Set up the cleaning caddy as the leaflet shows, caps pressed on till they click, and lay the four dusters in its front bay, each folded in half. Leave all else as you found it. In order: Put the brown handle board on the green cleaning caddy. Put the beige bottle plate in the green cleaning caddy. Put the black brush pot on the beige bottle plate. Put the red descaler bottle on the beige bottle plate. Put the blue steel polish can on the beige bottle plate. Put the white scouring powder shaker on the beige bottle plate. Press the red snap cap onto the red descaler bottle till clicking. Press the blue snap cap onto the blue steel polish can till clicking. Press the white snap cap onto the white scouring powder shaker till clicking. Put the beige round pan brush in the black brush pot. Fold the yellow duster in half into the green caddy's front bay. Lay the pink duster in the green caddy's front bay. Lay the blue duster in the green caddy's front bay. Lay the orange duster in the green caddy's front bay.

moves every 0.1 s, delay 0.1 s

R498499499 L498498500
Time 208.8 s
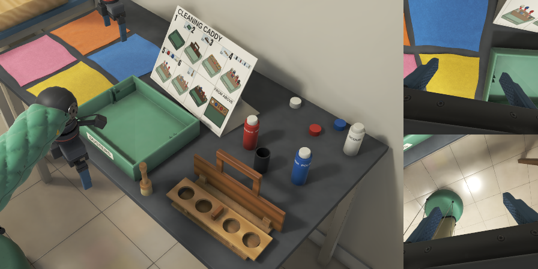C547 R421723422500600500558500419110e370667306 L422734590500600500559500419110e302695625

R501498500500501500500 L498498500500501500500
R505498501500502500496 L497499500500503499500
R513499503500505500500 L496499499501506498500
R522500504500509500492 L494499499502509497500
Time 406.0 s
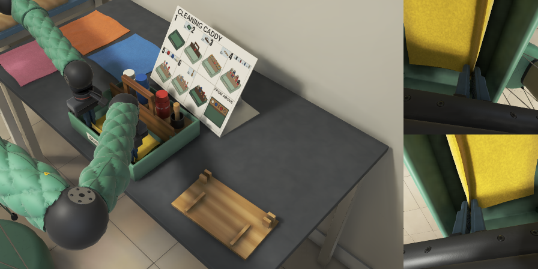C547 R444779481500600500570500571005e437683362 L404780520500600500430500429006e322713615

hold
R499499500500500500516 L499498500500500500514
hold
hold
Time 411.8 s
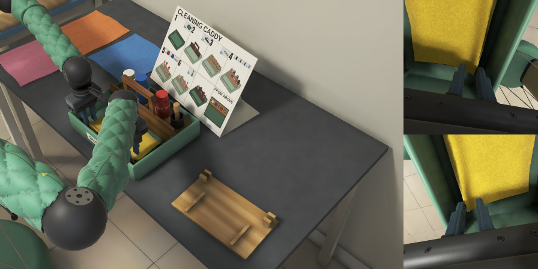C547 R444774481500600500570500571021e436681360 L404773520500600500429500429020e323709616

R499465499 L499466500e506482501
R498465500 L499465500e506481501
R498470500 L499470500
R499475500 L499475500
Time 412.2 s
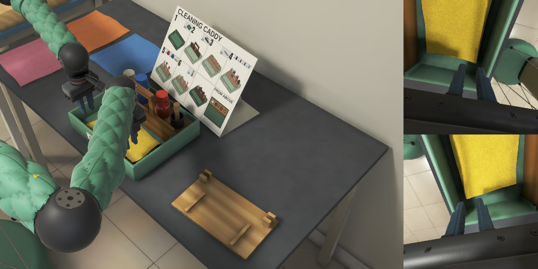C547 R444762481500600500570500571021e435679358 L404762520500600500430500429020e324703617

R499483500 L498484499
R499489500 L498489500
R498495500 L499494500
hold
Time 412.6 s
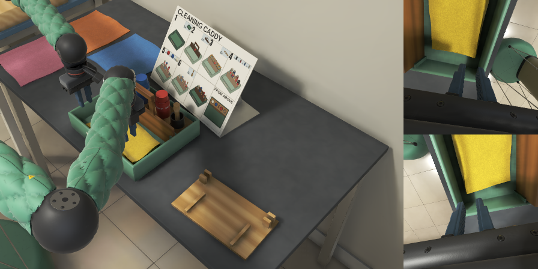C547 R444754481500600500570500571021e434677357 L404754520500600500430500429020e325699618

hold
hold
R495498504 L495499504
R490498509500500499505 L490499509500500500506
R483498518 L482498518
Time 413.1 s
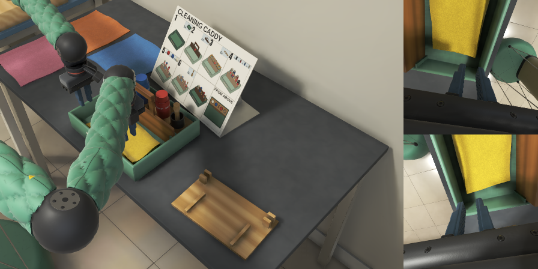C547 R443754482500600500570500571021e435678358 L403754521500600500430500429020e323699619

R476497526500500500508e518509528 L475498526500500500512
R469497534500500500500e522511536 L470498533
R466497538500500500506e524512543 L466498537500500500505
R463498539e524515548 L464498540
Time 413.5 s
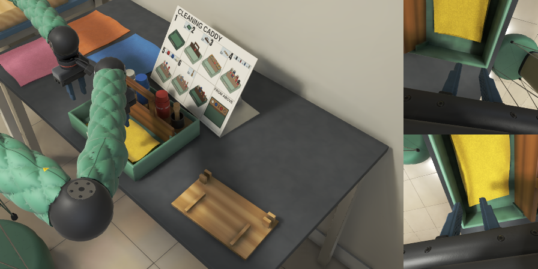C547 R435754491500600500571500571032e441680366 L395754530500600500429500429032e314699626

R464498539500500500506e523514549 L464498539500500500506
R463498539 L464497539
R464498539500500499504 L463498539500500500505
R464498539 L464498539
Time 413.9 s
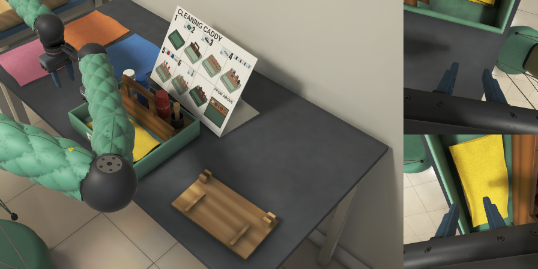C547 R420753507500600500571500571044e450686386 L380753546500600500429500429043e295697638

R464499540 L465499540e450495520
R466500540 L466500540e451493517
R467501542 L466501542
R468502542e507513563 L468502541
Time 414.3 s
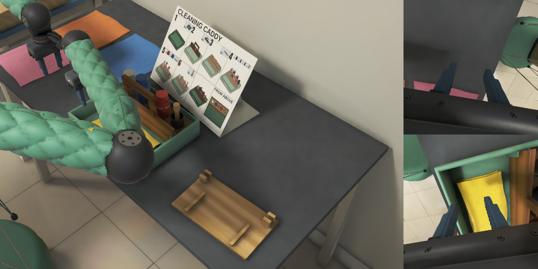C547 R405754526501600499571500571048e458694416 L365754565500600500429500429048e267694649

R468503542500500500503e505511562 L469503542
R468503543 L468503543
R469503542 L468503542
R468503543 L468504543
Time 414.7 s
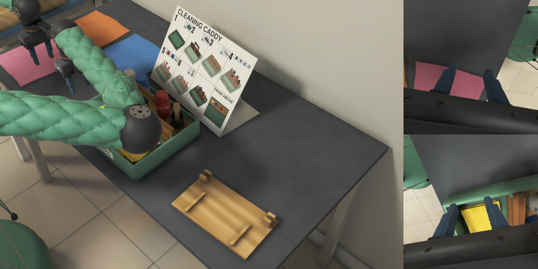C547 R394755541501600499571500571051e459697434 L354755580500600500429500429048e251693652

R469503542 L469504543
R469503542501500500500e490510558 L469503542e451494500
R469503542e488509557 L469502542e452492498
R469503542e485509555 L470502541e456494497
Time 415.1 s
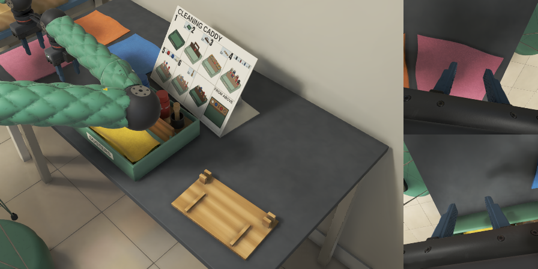C547 R381757559501600499571500571051e456702459 L341757598500600500429500429048e228691653

R469503542e483510554 L470503542e457496495
R469503542e481509553 L470504542e458495494
R470504541e479509551 L469504542
R471504541e477508549 L470503541
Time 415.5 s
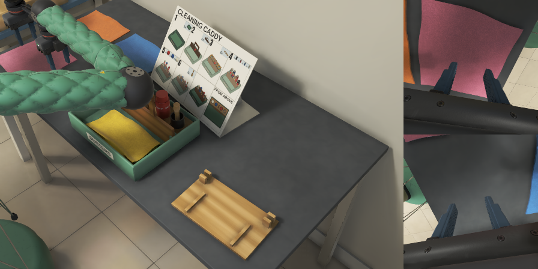C547 R367759579501600499571500571051e447706487 L327759618500600500429500429048e204687650

R471506540e475510547 L471505540
R471513538e474512544 L471513538
R473522534e474515538 L473522534
R480528525 L479527524
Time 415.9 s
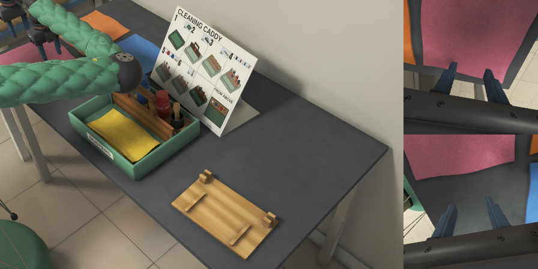C547 R355764596501600499571500571051e438709504 L315764635500600500429500429048e190687646

R485530516 L485529516
R492524507 L491523507
R495515503 L495515504
R497506501 L498506501
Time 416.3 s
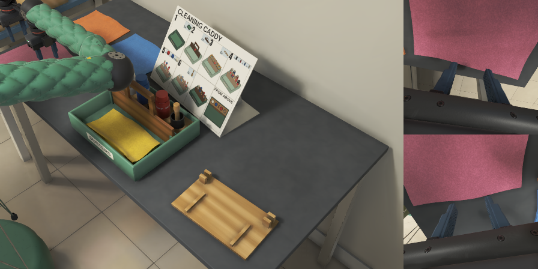C547 R350774602501600499571500571051e433714508 L310774641500600500429500429048e187689644

R499501500
hold
hold
hold
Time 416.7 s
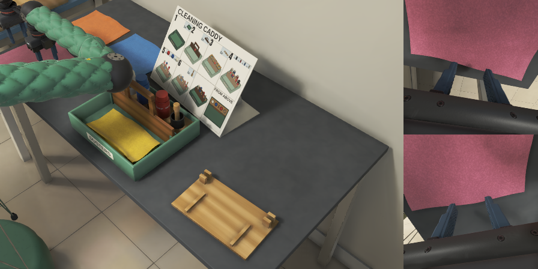C547 R349776603501600500571500571051e432716509 L309776642500600500429500429048e186690644

hold
R501498498 L501498498
R501498497 L502498497
hold
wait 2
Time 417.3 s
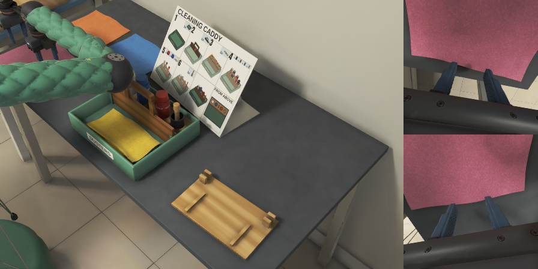C547 R350776603501600500571500571051e433716508 L310776642500600500429500429048e187690644

R499503498500501500500 L500503499500501500500
R497509497500502500500 L500509500500502500500
R496515496500503501500 L500515500500503500500
R496518495500503501500 L500518501500503500500
R497517496 L500516500
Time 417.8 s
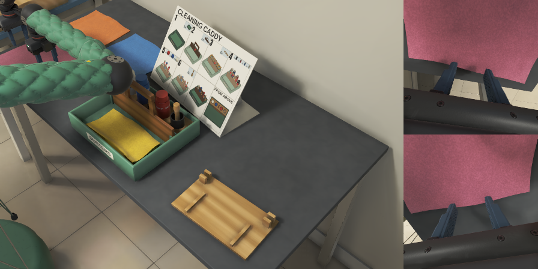C547 R348781602500600499573500569051e432719507 L310781642500600500427500431048e188692644

R499512498 L500512499
R500507499 L500506499
R500503499 L499503499
hold
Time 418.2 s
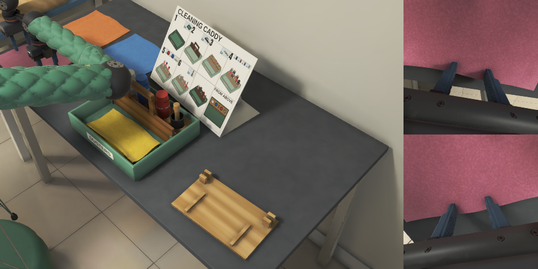C547 R348786602500600499573500568051e431721507 L310786642500600500427500432048e189693644

R500501499500500500497 L500501499
R500501499500500500490
R500501499500500500490
hold
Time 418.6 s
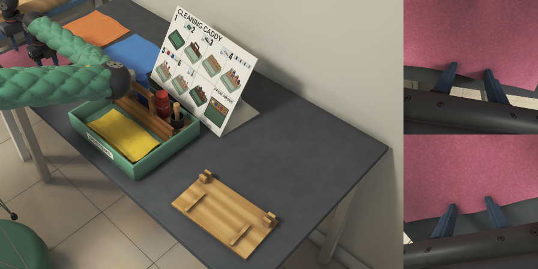C547 R348786602500600500573500568042e431722507 L310786642500600500427500432048e189693644

R500500498500500500509
hold
hold
hold
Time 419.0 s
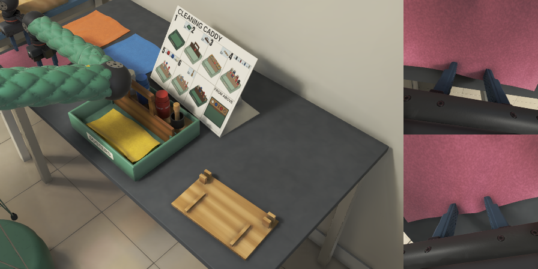C547 R348786602500600500573500568050e431722507 L310786642500600500427500432048e189693644

R500501499500500500490 L499501499500500500490
R500501499500500500490 L499501499500500500490
R499500498500500500490 L500501499500500500490
L500500499501500500490
R500501498500500500490 L500500498501500500490
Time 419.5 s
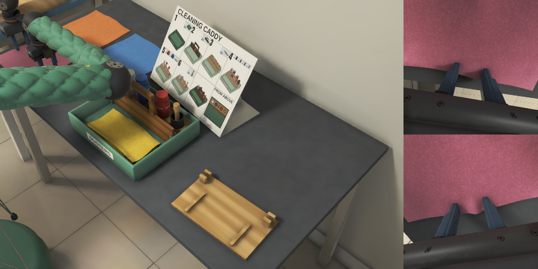C547 R348786602500600500573500568041e431722507 L310786642501600499427500432039e189693644

R500501499500500500490 L499501498500500501490
R500500499500500500490 L499501498500500501490
R500500498500500500490 L500500499500500500490
R500501498500500500490 L500500499500500500490
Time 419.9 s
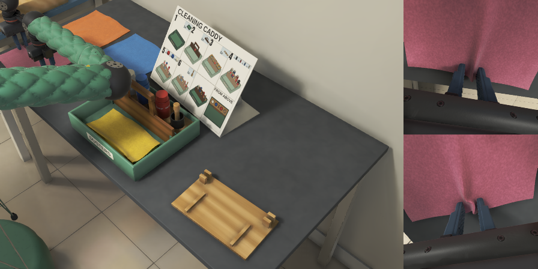C547 R348786602500600500573500568023e431722507 L310786642500600500427500432021e189694644

R500501498500500500490 L499501499500500500490
R500501498500500500493 L499501498500500500494
R500501498500500500493 L499500499500500500495
L500501499
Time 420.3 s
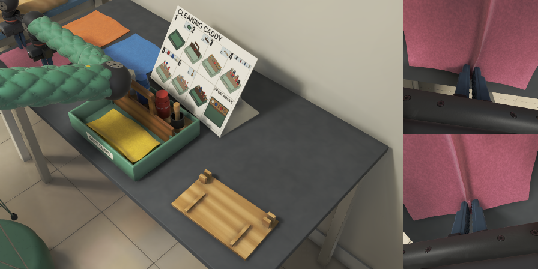C547 R348786602500600500573500568007e431722507 L310786642501600500427500432006e189694644

hold
hold
L500500499500500500490
hold
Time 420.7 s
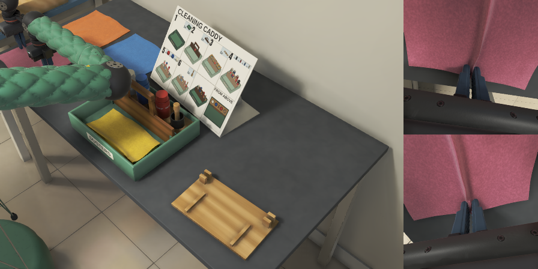C547 R348786602500600500573500568007e431722507 L310786642500600500427500432004e189694644

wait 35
R500499498 L500499499
R500496498 L500496499
R500491498 L500491499
R500485498e501492504 L500485499
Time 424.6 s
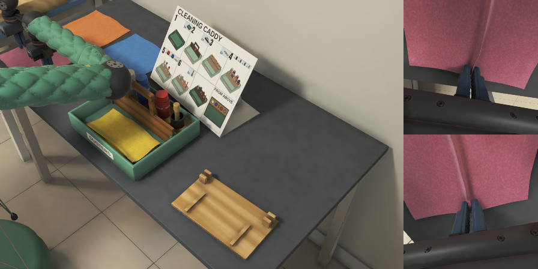C547 R348785602500600500573500568006e431721507 L310785642501600499427500432004e188693644

R500479498500500500490e502489505 L500478499
R500474499 L499473498e503490502
R500468499 L500468499
R500465498 L500465499
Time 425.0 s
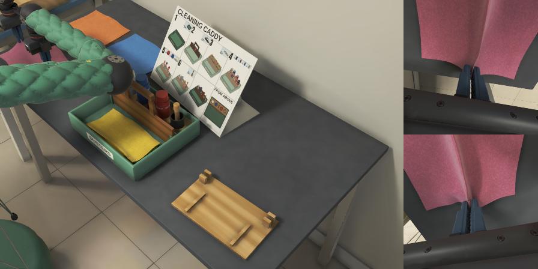C547 R348776602500600500573500568005e432717508 L310776642501600500427500432004e187690644

R500461499 L500461499
R501458499 L500458498
R503459496 L503459496
R508460492 L507460491
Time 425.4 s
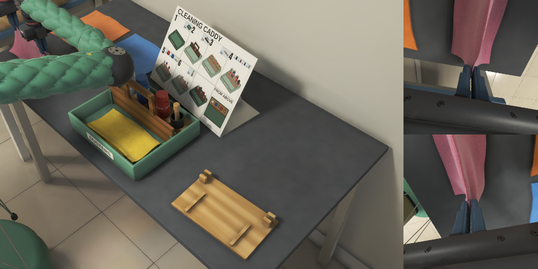C547 R348761601500600500573500568005e434710509 L310761642501600500427500432004e185686644

R514465486500499500500e511482491 L513464485500499501500e517491507
R520468481e515482484 L518468479
R524472477500499500500 L522472476
R524475476500498500500 L523475474500499500500
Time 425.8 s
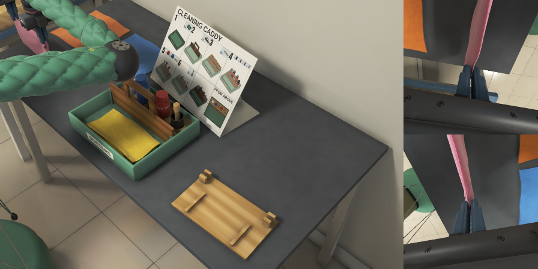C547 R356746595500600500573500569005e441701502 L317746635500600500427500431004e191681647

R525475476 L523476474500498500500
R525477476499498500500 L522477474500498500500
R526478475 L524478473e536495509
R527481474500499500500 L525480473500499500500e537493509
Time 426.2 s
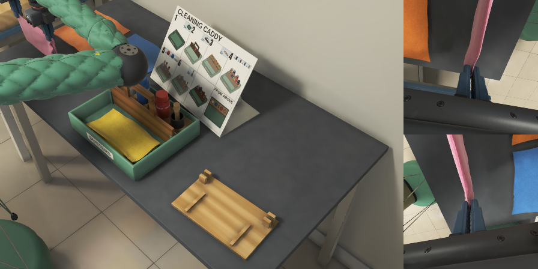C547 R366737585500600500571500570005e448696491 L326737625500600500429500430004e203679650

R528485472 L528484471
R528492471 L528491470500499500500
R530493471 L530494471
R530498470e512495461 L530498470
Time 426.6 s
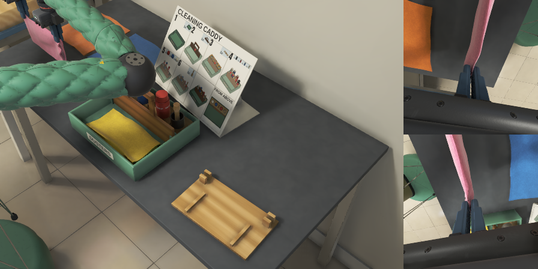C547 R376733575500600500571500571005e452694479 L336733614500600500429500429004e214678652

R529499470 L529499471
R530499470 L529498470
R529499471 L529498471e545502501
R530499471 L530499470e549501499
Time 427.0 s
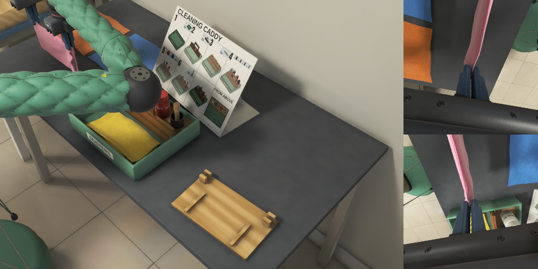C547 R390733562500600500571500571005e458691457 L350733601500600500430500429004e236679654

R530498471 L530499470e547502498
R530499470 L530499470e548503496
R530498471 L530497471
R529499470 L529499471
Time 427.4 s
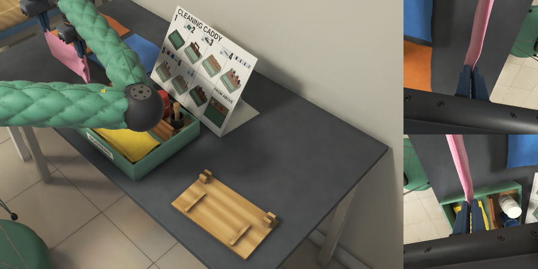C547 R401733552500600500571500571005e460690444 L361733591500600500430500429004e249678653

R529498471 L529499471
R529498471 L528499471
R529498472e497494463 L528498471
R528498472e496493464 L528498472
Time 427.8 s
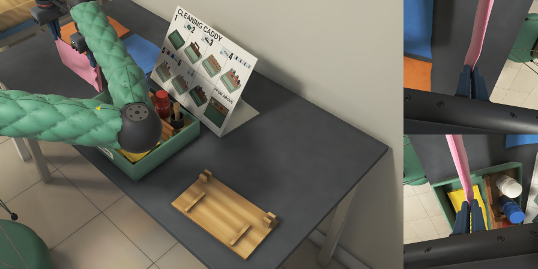C547 R415733539500600500571500571005e459688421 L375733578500600500430500429004e272679649

R528498472e495494464 L528499473
R528499472 L528500473
R529498472 L528498472
R529499472 L528498471
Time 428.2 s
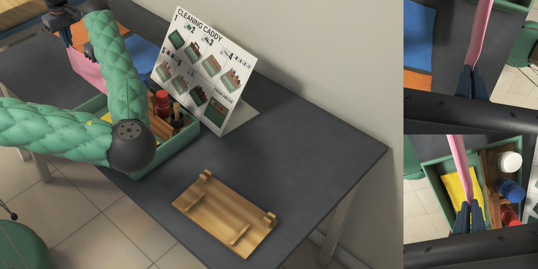C547 R427733527500600500571500571005e456685405 L387733566500600500430500429004e288680644

R529498471 L529498471e541501481
R528498471 L529499471e540500480
R528498472 L528498472
R528498473 L527499473
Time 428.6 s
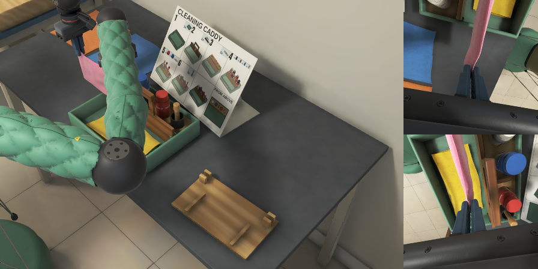C547 R439733515500600500571500571005e452683390 L400733554500600500430500429004e303679636

R529498472 L528498472
R528498472 L528499472
R528499472 L528499472
R528501473e490494479 L528502474e534503474
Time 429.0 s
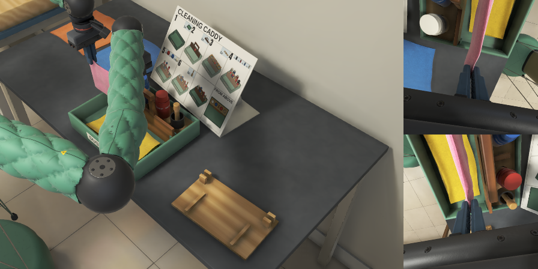C547 R450733505500600500571500571005e448682380 L410733544500600500430500429004e314680629

R525510479e493496486 L525510480e528507477
R520518487 L520518487e521513481
R513523496 L512523496e512517488
R507523502500499499500 L506523502e506516493
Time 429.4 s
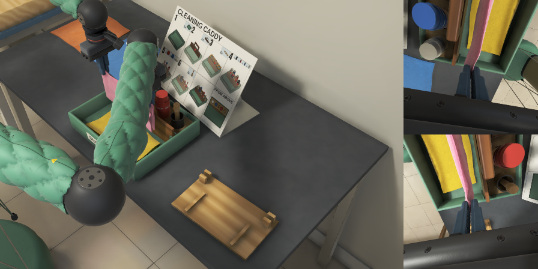C547 R461740498500600500571500571005e444680373 L421739537500600500429500429004e325683620

R503520504 L503520505e503513496
R501514503 L501515503
R500509501 L500509501
R500504501 L499505500
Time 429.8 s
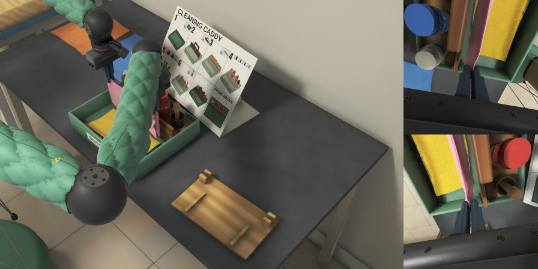C547 R462747499500600500570500571005e445682374 L422747538500600500430500429004e325687619

R499501501
hold
L499498501
hold
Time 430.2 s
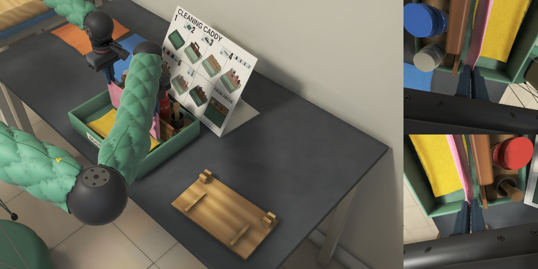C547 R462748499500600500570500571005e445682374 L423748538500600500430500429004e325687619

hold
hold
L497498500
R497497501 L496499501
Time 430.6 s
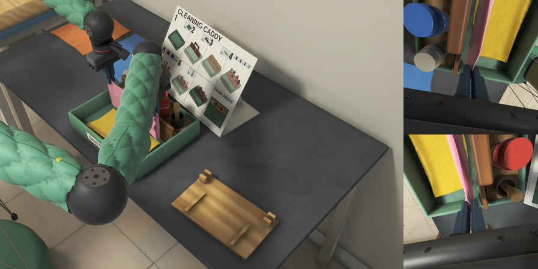C547 R462748499500600500570500571005e445682374 L422747538500600500430500429004e325687619

hold
hold
hold
hold
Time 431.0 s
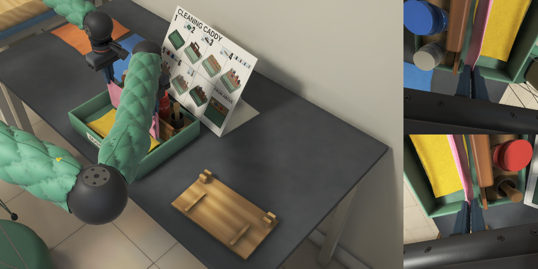C547 R462747500500600500570500571005e445682374 L422748539500600500430500429004e325687620

hold
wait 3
R499499500
R498500500 L498500500
R498503499 L498502499
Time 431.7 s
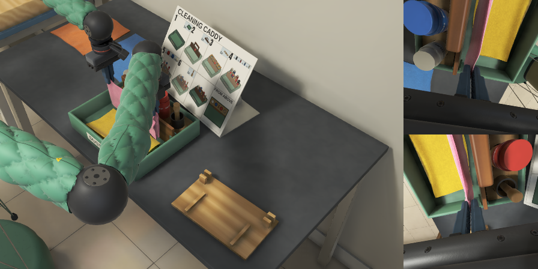C547 R462748499500600500570500571005e445682374 L422748539500600500430500429004e325687620

R497507498 L497507498
R496510496 L496510497
R493512494499500500500 L494512494
R491512492 L491512492
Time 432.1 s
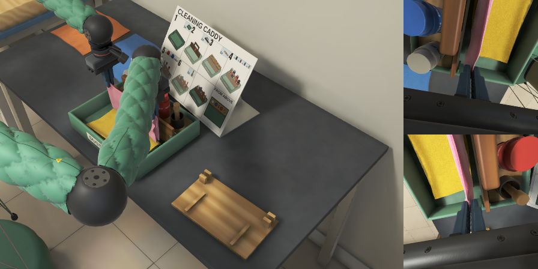C547 R461752498500600500570500571005e445683373 L421752537500600500430500429004e325690619

R489511490500500500500 L488512490
R488510489 L487511489
R487510488 L487510488
R488510488 L488510489
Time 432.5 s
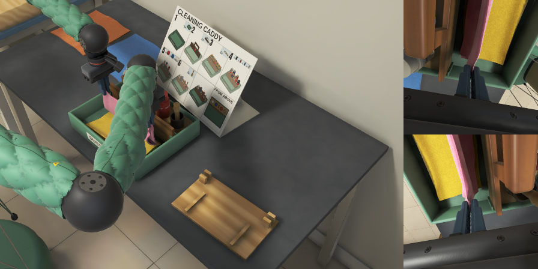C547 R457757494500600500570500571005e443683371 L417757533500600500429500429004e324693619

R488510489 L488511489
R488511490 L488511489e503509495
R488512490 L488511489e503509495
R489511489 L489511490e503509495
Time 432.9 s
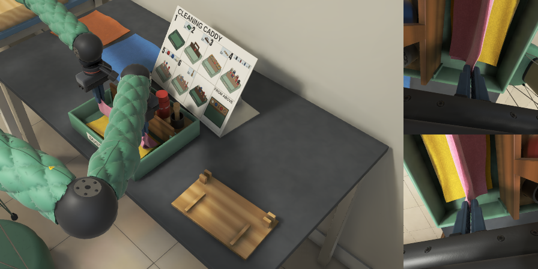C547 R453762490500600500570500571005e441682367 L413762529500600500430500429004e324696619

R489512489 L489513490e503510495
R490512491 L490513491
R490513491 L490513491
R490513491 L490513492
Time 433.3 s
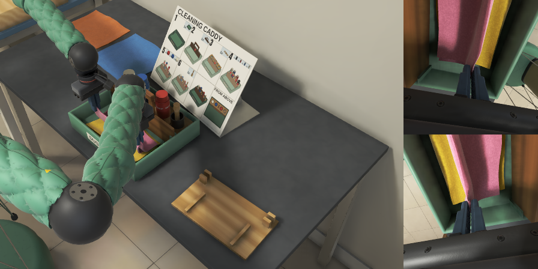C547 R448768486500600500570500571005e439682364 L409768525500600500430500429004e324700618

R490514491 L490514491
R490513491 L490513492
R491512492 L491512492
R492510494 L492510493
